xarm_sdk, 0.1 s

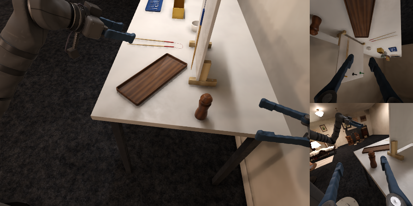R 520 -135 167, 5 99 -15, 99 -7 -10, 124. L 590 348 284, 78 -31 -55, 44 89 12, 52. Camera 121 40 595, 59 24 -77, 40 -92 1
right.set_servo_cartesian([520.1, -134.5, 167.1, -145.3, -79.7, 51.9])
right.set_gripper_position(850)
left.set_servo_cartesian([590.5, 348.0, 284.3, 167.9, 55.8, 143.8])
left.set_gripper_position(356)

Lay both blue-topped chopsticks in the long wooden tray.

right.set_servo_cartesian([520.1, -134.9, 167.1, -145.4, -79.7, 52.0])
left.set_servo_cartesian([647.4, 298.5, 292.8, 172.6, 53.4, 134.6])
